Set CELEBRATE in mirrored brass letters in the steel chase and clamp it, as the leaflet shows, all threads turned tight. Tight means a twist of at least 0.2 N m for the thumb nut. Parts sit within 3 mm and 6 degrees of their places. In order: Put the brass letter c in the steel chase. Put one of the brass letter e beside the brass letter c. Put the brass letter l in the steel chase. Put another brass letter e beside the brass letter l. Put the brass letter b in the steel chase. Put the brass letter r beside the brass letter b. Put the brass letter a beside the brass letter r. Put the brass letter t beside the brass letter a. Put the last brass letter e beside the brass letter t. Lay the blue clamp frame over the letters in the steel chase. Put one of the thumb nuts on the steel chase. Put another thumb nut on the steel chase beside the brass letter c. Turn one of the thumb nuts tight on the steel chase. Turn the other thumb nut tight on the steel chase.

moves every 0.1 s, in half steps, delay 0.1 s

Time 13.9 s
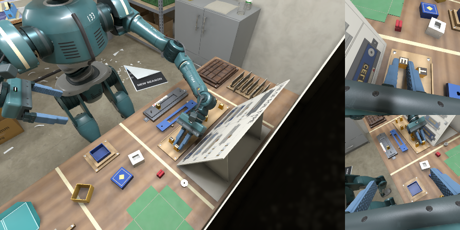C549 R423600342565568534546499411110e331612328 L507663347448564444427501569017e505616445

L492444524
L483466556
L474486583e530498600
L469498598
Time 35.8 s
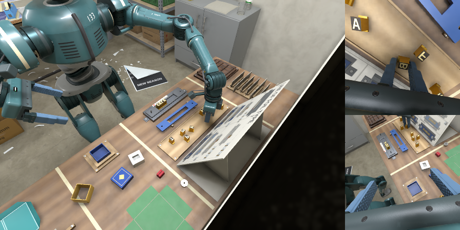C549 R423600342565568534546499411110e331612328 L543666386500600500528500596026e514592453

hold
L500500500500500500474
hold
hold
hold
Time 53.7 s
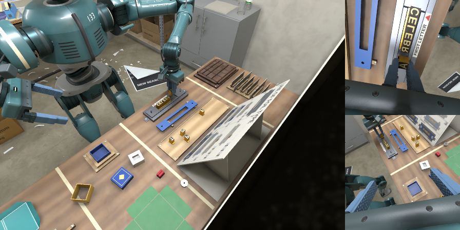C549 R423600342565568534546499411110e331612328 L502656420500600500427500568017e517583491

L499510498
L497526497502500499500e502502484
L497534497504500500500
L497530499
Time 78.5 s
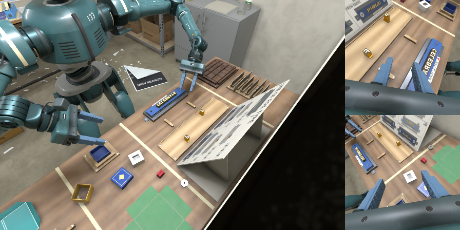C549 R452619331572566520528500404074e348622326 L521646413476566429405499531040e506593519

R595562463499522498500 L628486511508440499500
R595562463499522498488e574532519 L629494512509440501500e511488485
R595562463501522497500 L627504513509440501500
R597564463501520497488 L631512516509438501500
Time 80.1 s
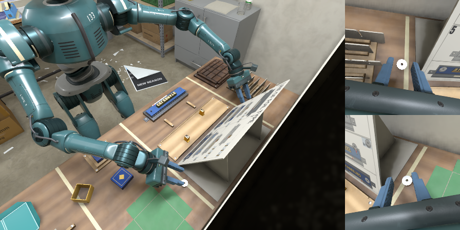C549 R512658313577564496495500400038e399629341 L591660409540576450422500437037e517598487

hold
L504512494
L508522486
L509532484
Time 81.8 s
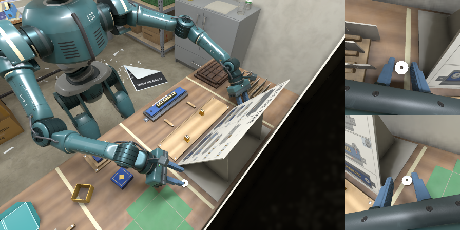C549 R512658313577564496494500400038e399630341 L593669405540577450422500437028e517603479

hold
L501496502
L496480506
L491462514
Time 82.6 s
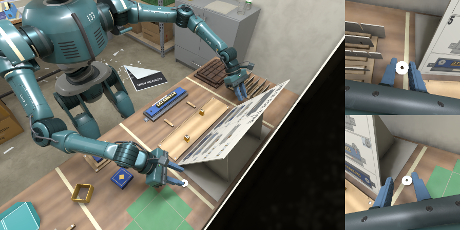C549 R512658313577564496495500400038e399630341 L587658413540577450422500437024e517596491

L416474549500522500500
L402488540500534500500
L390498532500542500500
L385504529501544502500
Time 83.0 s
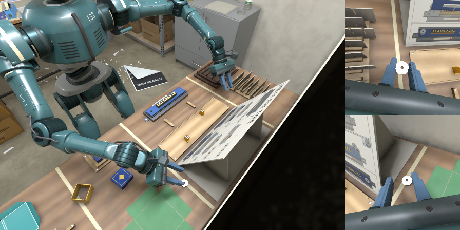C549 R512658313577564496495500400038e399630341 L568653423531577443412501453024e511591512

L386506527501544502500
L384506527500546500500
L385504529500546500500
L385504529498546501500
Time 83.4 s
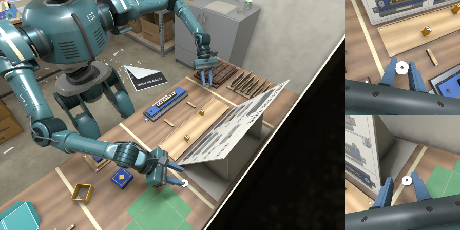C549 R512658313577564496495500400038e399630341 L543654430511577437401501484024e502589525

L389504528498546501500
L393506528500542500500
L417504523500532500500
L444502515501524502500
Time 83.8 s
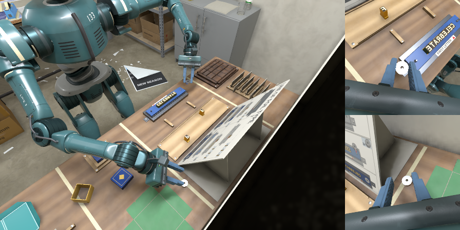C549 R512658313577564496495500400038e399630341 L519655436491576436401501515024e495587534

L472502506
L493500503500504500500
L500500500
hold
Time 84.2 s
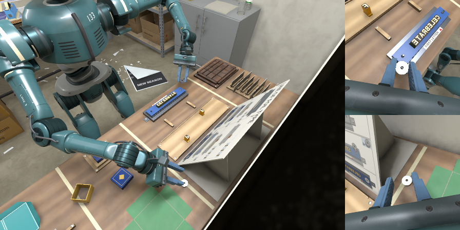C549 R512658313577564496494500400038e399630341 L514655438486576437403500523024e492586536

L500500496
L496504484
L493506471501500502500
L490508463
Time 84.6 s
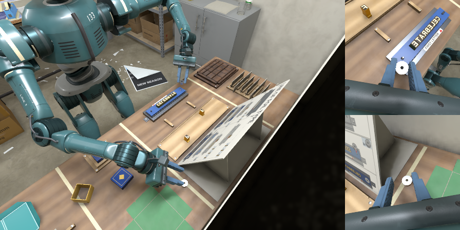C549 R512658313577564496494500400038e399630341 L514656435485576437403500523024e494586535

L491510465
L493510477
L499510492
L500508500
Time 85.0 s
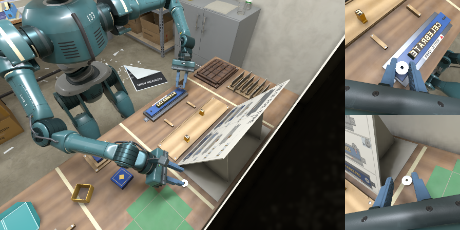C549 R512658313577564496494500400038e399630341 L512658429485577437403499523024e498589530

L500502500
hold
hold
L500504500503500501500
L500508500
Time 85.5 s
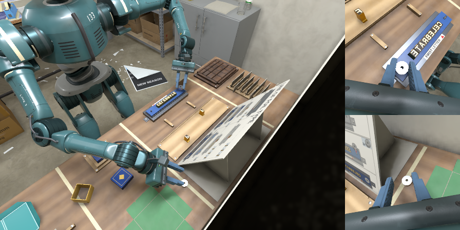C549 R512658313577564496494500400038e399630341 L512658429485577437403499523024e498589530

L500510500
L501510502
L501506502
L500502500
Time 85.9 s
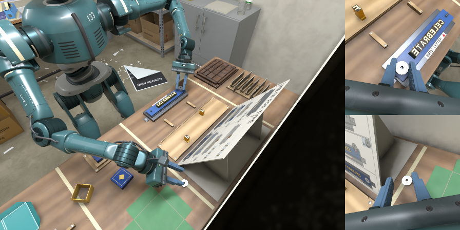C549 R512658313577564496494500400038e399630341 L512660429485577438403499523024e499589529

hold
hold
R509512496
R519524493499500503500
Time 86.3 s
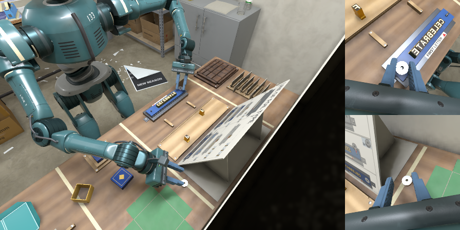C549 R512658313577564496494500400038e399630341 L512661429484577438403499523024e499589529

R521530492
R516532492
R509534495
R504526499
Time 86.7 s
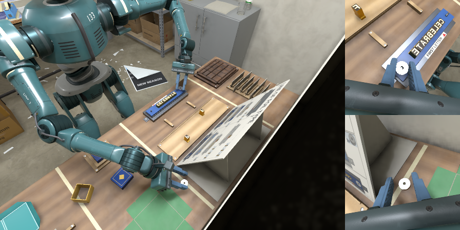C549 R515664311576565496495500400038e405628343 L512661429484577438403499523024e499589529

R500516500
hold
hold
hold
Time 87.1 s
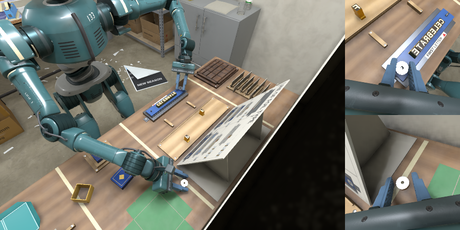C549 R516668311576565496495500400038e406628345 L512661429484577438403499523024e499589529

R500500500500500500462 L500500500500500500512
hold
hold
L500500500
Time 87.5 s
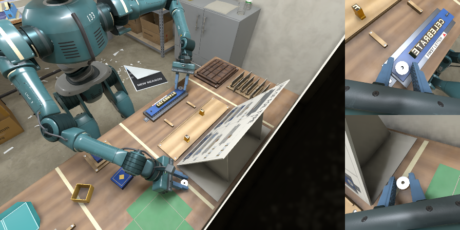C549 R516668311576565496495500400026e406628345 L512661429484577438403499523036e499589529

hold
hold
R496490500 L500488500500498500500
R487472501 L502468499502496499500
R475458501 L509464496506482500500
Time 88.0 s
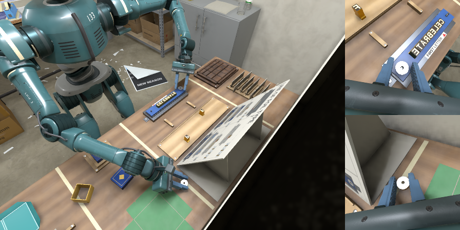C549 R516667311576565496494500400025e405628344 L512660429485577438403498522036e499589529

R462456502 L520482490513460499500
R454460503e450518481 L529494487517444500500
R450464509 L531498486518436502500
R448468516502498499500 L534502487519430504500
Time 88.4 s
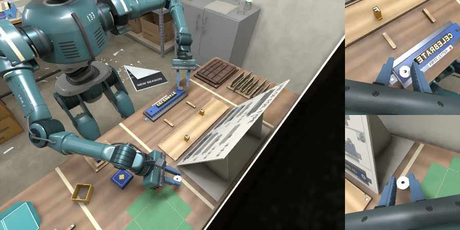C549 R508658311576565495494499400025e396631340 L516655428501583444400498496036e499589529

R448472526502496499500 L534504489519426505500e540506448
R451482555500492500500 L529506491521416511500e546504435
R453492584500488500500 L522506496522404517500e547506422
R460500601502484499500 L508508503519400523500e540508425
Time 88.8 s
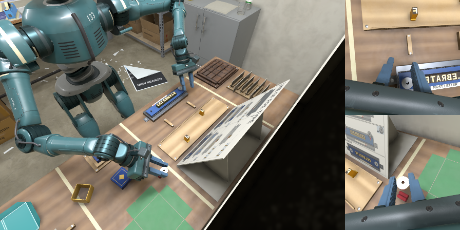C549 R497652318576564497497499400025e384635337 L523656425523590464418499443036e507590518

R464500608502482499500 L495506510516400524500e530506433
R464502612501482502500 L479506517511400528500e519506450
R463504615500484500500 L467506519507400529500e512504470
R462504613502484499500 L458506520501402530500
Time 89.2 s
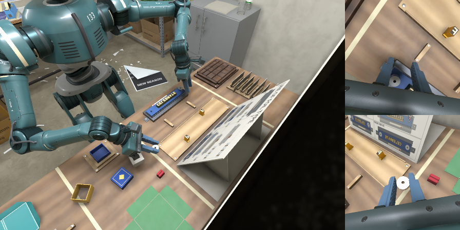C549 R488652341576565507509500400025e375640340 L522657427521598494478499402036e514592504

R462502613502482499500 L458504518497408527500
R462502613500482500500 L465504516495428521500
R463502611500484500500 L478502509494452513500
R464502608503484501500 L489502504497474508500
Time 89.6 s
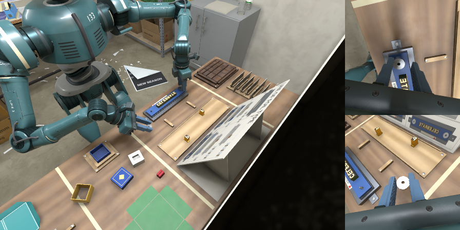C549 R480653366575564516521499402025e370645344 L514658431503600502543501410036e514593504

R466502601502484499500
R474502577500488500500
R481500552500492500500
R491500527
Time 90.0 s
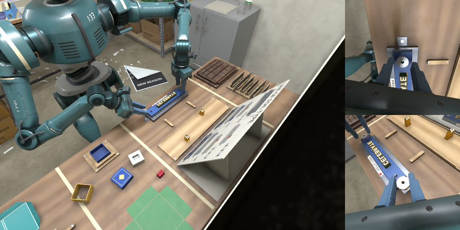C549 R473653387573564524531500405025e370650349 L512658431499600501553501415036e513593505

hold
hold
hold
R515504505
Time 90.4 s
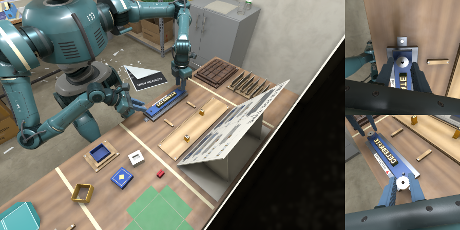C549 R472653391572564525533500406025e370650351 L513658431499600501553501415036e513593505

R530510512
R537512514498500501500
R535512512
R522514507
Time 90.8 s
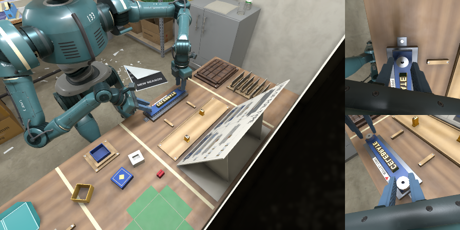C549 R478655393572564525533500406025e375651353 L513658431499600501553501415036e513593505

R508512503
R503506501500500500500
R500502500
hold
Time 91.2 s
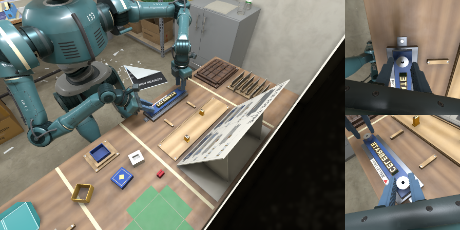C549 R480657393572565525533499406025e377652354 L513658431499600501553501415036e513593505

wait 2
R500504500
R500508500501500502500
R500510500
R500510500
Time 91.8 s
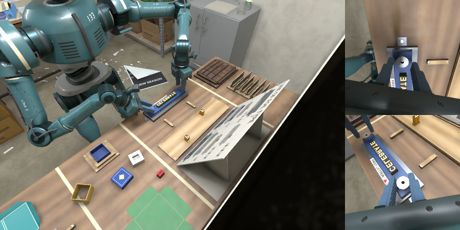C549 R480658393572565525533500406025e377652354 L513658431499600501553501415036e513593505

hold
hold
R500500500
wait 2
R500500500500500500511
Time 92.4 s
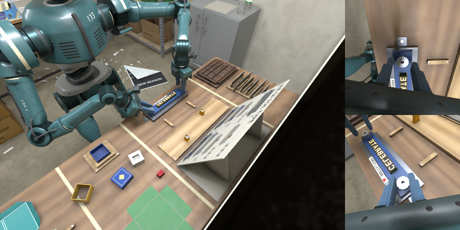C549 R480660393572565525533500406025e376652354 L513658431499600501553501415036e513593505

hold
hold
hold
R500490500500498500500
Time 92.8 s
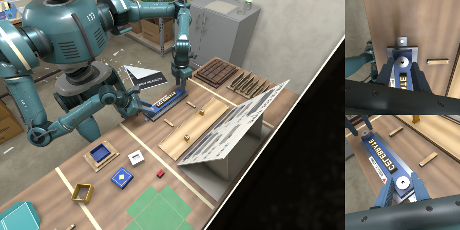C549 R480660393572565525533500406036e376652354 L513658431499600501553501415036e513593505

R498470501498496501500
R497466503495476508500
R497484508490442519500e557448452
R493500509482418526500e574434452
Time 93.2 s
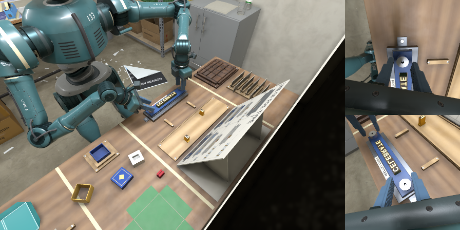C549 R480654394564569533546499411036e380649351 L512658431499600501553501415036e513593505

R488504509477408524500e586430467
R487506505471404520500e590430485
R487506501468400517500e594430500
R490506497466402511500
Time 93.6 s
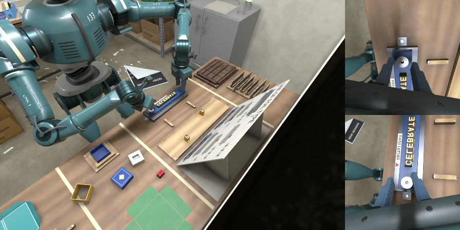C549 R478656396521585548593499462036e398634344 L513658431499600501553501415036e513593505

R493506494465402503500
R497506493464402495500
R501506491466402490500
R505504490468404484500e537442507
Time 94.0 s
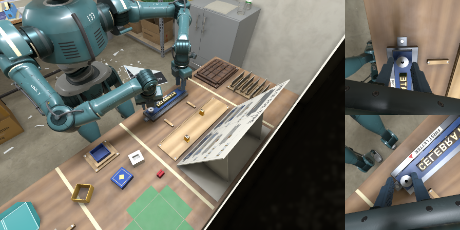C549 R477657394491596526594500535036e415620347 L513658431499600501553501415036e513593505

R507504491472404478500e523448498
R508504493481418477500
R506502498487438482500
R504500499493464488500
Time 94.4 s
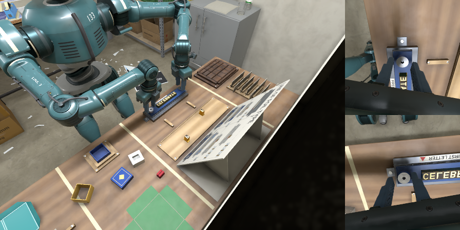C549 R478658393496600502553500585036e420610347 L513658431499600501553501415036e513593505

R502500499498484494500
hold
hold
R501508504501502502500 L501510502
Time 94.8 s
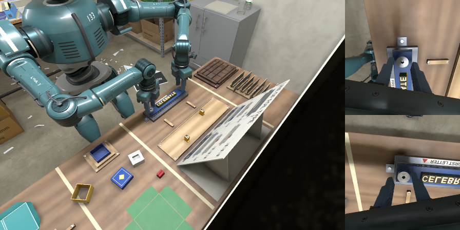C549 R478658393500600499543501590036e420609346 L513658431499600501553501415036e513593505

R502518506501504502500 L501518502
R501522504 L501522502
R501518502 L498520501
R500510500 L500512500
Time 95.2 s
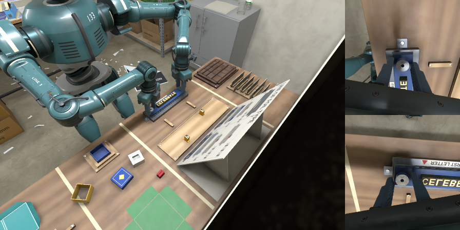C549 R479661393499600500544501590036e420610347 L513662432499600501553501415036e513594505

R500504500 L500504500
hold
R500500500500500500464 L500500500500500500464
L500500500
hold
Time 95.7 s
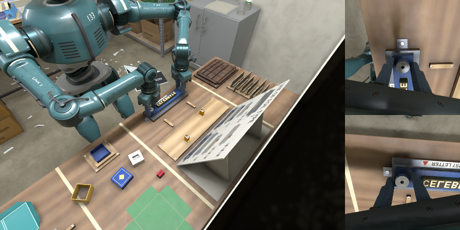C549 R479662393500600500544501590036e420611347 L513663432499600501553501415035e513595505

hold
hold
hold
R501500502502502499500
R501500502502520499500
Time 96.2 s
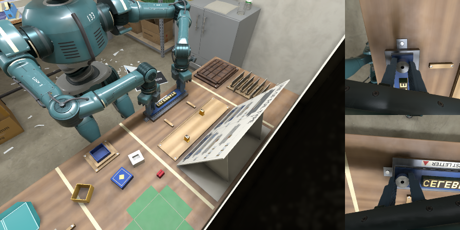C549 R479662393499600500544501590025e420611347 L513663431499600501553501415024e513595505

R501500502500546500500 L498500501500506500500
R501500502500576500500 L498500501500536500500
R501500502499598498500e494524507 L500500500500572500500
R501500502499608498500 L500500500500598500500
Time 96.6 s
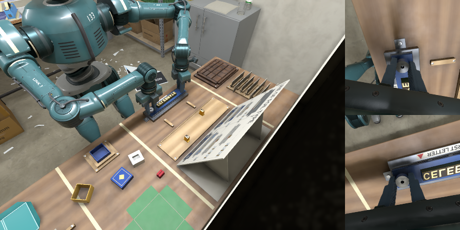C549 R479662393499600500577501563025e420612348 L513663431499600501536501407024e513595505

R501500502500612500500 L500500500500608500500
R501498502500612500500 L500500500498610501500e501490502
R501498502500612500500 L500500500498610501500
R501498502500614500500e500508506 L500500500500612500500
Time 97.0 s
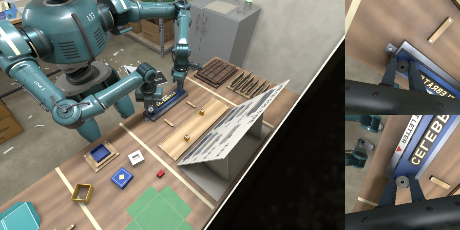C549 R478662393500600500599500486025e419617350 L513663431499600500458500409024e513594505

R501498502500614500500 L500500500500612500500
R503498501500612500500e503498501 L500500500498612501500
R503498501498612501500 L500500500498612501500
R503498501498612501500e503498501 L500500500500612500500
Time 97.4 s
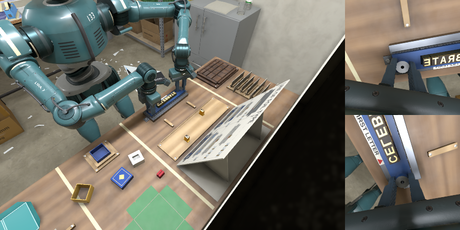C549 R478662393499600500556500417025e418619350 L513663431499600501404500471023e513593505

R503498501499614498500e500500500 L500500500500612500500
R503498501499612498500e501496497 L500500500498610501500
R503498501499612498500e502496499 L500500500498612501500
R503498501497612499500 L500498500500612500500
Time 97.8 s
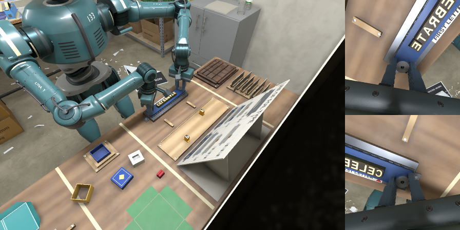C549 R478662393499600500475500403025e418619350 L513663431499600500414499552023e513593505

R503498501498612501500e503496501 L500498500500612500500
R503498501500612500500 L500498500500610500500
R503498501499612498500e502496499 L500498500500612500500e500492500
R503498501497610499500 L500498500500610500500
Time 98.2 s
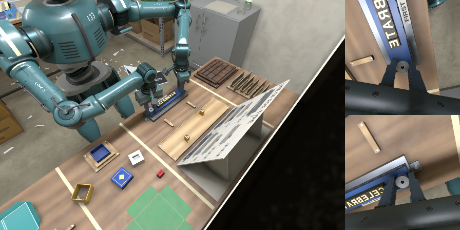C549 R478662393500600500411500454025e418619351 L513663431500600501481499598023e513592505

R503498501498610501500 L500498500500608500500
R503498501500588500500 L500498500500586500500
R503498501500562500510 L500498500500560500510
R503498501500532500508 L500498500500532500500
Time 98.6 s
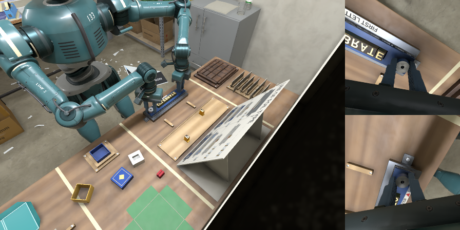C549 R478662393499600500403500523025e418622352 L513663431500600501550500587023e514592504

R501498502500510500500
L501500502500502500500
R497500499500496500500 L501500502500496500500
R499500498500472500500 L500500500500470500500
